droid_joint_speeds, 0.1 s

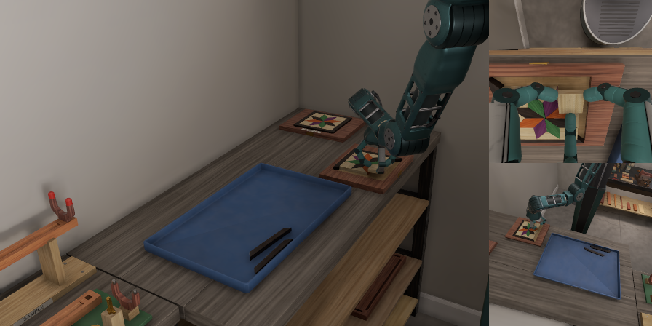R joints 43 21 77 -39 -87 -105, 351 -348 36, 0 0 -100, 50 87 0, 43, tips 0 -30 137, 26 15 136, -25 14 137. Torso joints 789. Base. Camera -191 1090 791, 53 -73 -43, -82 -57 -5

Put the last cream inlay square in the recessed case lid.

[0.16, -0.05, 0.07, 0.31, 0.15, -0.14, 0.81, 0.000, 0.000, 0.000, 0.000, 0.000, 0.000, 0.000, 0.000, 0.000, 0.000, 0.000, 0.000, 0.00]
